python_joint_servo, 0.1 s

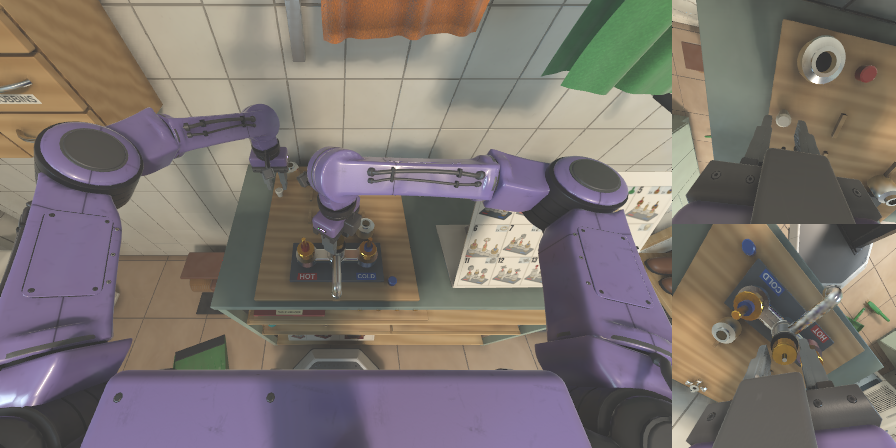R joints 91 23 89 110 -54 -109 -114, 395 -2 138, 0 0 -100, -83 56 0, 42. L joints 106 17 43 62 -32 -75 51, 628 177 63, 0 0 -100, 1 -100 0, 34. Torso joints 689. Base. Head 0 57. Camera 120 0 631, 54 0 -84, 0 -100 0
right.servo_j([1.595, 0.408, 1.557, 1.926, -0.942, -1.899, -1.995])
right.gripper.move(0.042)
left.servo_j([1.853, 0.289, 0.755, 1.075, -0.551, -1.311, 0.889])
left.gripper.move(0.034)
torso.move(0.689)
base.move(0.000, 0.000, 0.000)
head.move(0.000, 1.000)

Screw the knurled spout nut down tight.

right.servo_j([1.554, 0.407, 1.602, 1.927, -0.939, -1.955, -2.289])
right.gripper.move(0.024)
left.servo_j([1.859, 0.290, 0.755, 1.078, -0.549, -1.316, 0.891])
torso.move(0.686)
